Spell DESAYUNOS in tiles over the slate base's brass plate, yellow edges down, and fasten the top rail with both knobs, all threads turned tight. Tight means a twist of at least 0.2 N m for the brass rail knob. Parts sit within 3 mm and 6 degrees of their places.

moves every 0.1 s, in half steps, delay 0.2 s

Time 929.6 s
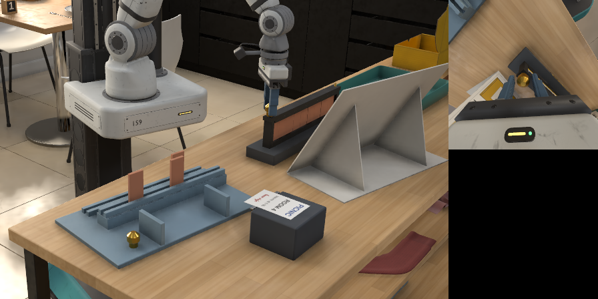C524 R537651657500600500460500592036e477529692

R500500500500382500500
R500500500500382500500
R500500500500382500500
R498500501500382500500
R498498501501382502500
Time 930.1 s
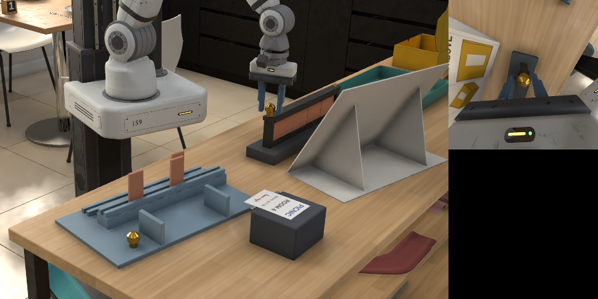C524 R537651657500600500401500512036e477529692

R500500500501382502500
R502500499500390500464
R500500500502430499500
R498498501500472500500
hold
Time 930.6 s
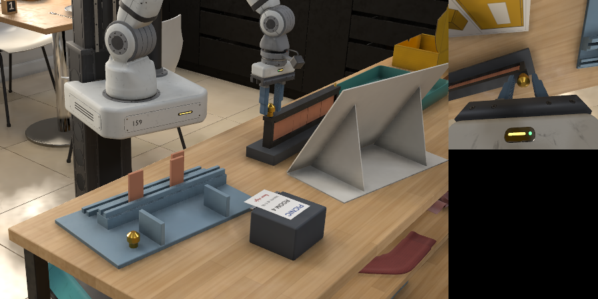C524 R537651657500600500431500428031e477529692

R500500500500500500500
hold
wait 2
R500500500500546500500
R500500500500592500500
R500500500499616498500
